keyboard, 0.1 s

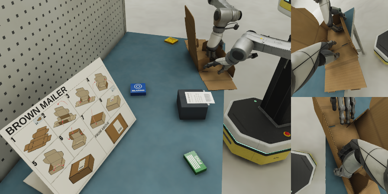R 432 663 1209, 41 85 34, -66 53 -53, 35, tips 14 21 134, 24 72 134, 6 73 133, -11 76 131. L 391 669 965, 2 100 -7, 33 -7 -94, 53, tips 26 -88 116, 37 -152 107, 5 -163 114, -24 -153 108. Base. Camera 1540, 0 63 77, 100 0 0

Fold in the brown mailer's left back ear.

R> x2 L> a7 f4 w14 q1 x1 middle 0 0 -1
